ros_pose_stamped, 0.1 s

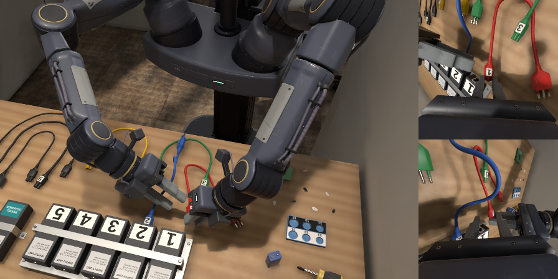R 575 126 76, -10 72 -69, -31 63 71, 37. L 588 182 52, 20 -50 -84, -47 71 -53, 17. Camera 865 348 739, -57 -26 -78, -42 91 0
right_pose: {position: {x: 0.5749, y: 0.1264, z: 0.0765}, orientation: {x: -0.163, y: 0.904, z: 0.396, w: 0.017}}
right_gripper: {position: 0.0373}
left_pose: {position: {x: 0.5875, y: 0.1817, z: 0.0521}, orientation: {x: -0.261, y: 0.924, z: -0.279, w: 0.028}}
left_gripper: {position: 0.0169}

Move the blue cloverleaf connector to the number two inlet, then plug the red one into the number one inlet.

right_pose: {position: {x: 0.5748, y: 0.1260, z: 0.0759}, orientation: {x: -0.163, y: 0.904, z: 0.395, w: 0.017}}
left_pose: {position: {x: 0.5915, y: 0.1741, z: 0.0542}, orientation: {x: -0.204, y: 0.916, z: -0.342, w: 0.045}}
left_gripper: {position: 0.0000}
